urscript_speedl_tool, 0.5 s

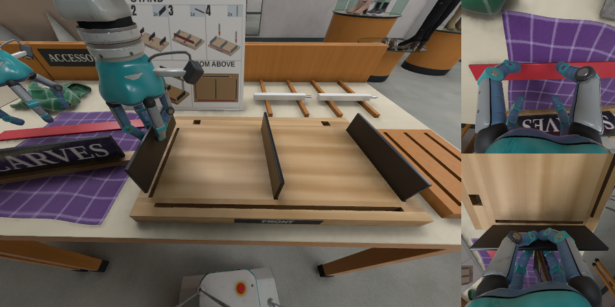R -139 183 222, -1 100 0, -71 -1 -71, 4, tips 0 -8 123, 9 0 122, 0 10 123, -10 0 123. L -464 207 333, 0 100 0, 61 0 79, 74, tips 0 44 123, 43 0 123, 0 -43 123, -44 0 123. Base. Head -5 47. Camera 268, 0 73 68, 100 0 0

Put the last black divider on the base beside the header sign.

speedl(in_tool([0.005, -0.005, 0.015, -0.03, -0.02, 0.01]), a=5) # right
rq_move(255) # right
set_thumb([0.000, 0.000, 0.000]) # right
set_index([0.000, 0.000, 0.000]) # right
set_middle([0.000, 0.000, 0.000]) # right
set_ring([0.000, 0.000, 0.000]) # right
speedl(in_tool([0.000, 0.000, 0.000, 0.00, 0.00, 0.00]), a=5) # left
rq_move(105) # left
set_thumb([0.000, 0.000, 0.000]) # left
set_index([0.000, 0.000, 0.000]) # left
set_middle([0.000, 0.000, 0.000]) # left
set_ring([0.000, 0.000, 0.000]) # left
set_base([0.000, 0.000, 0.000])
set_head([0.00, 0.00])
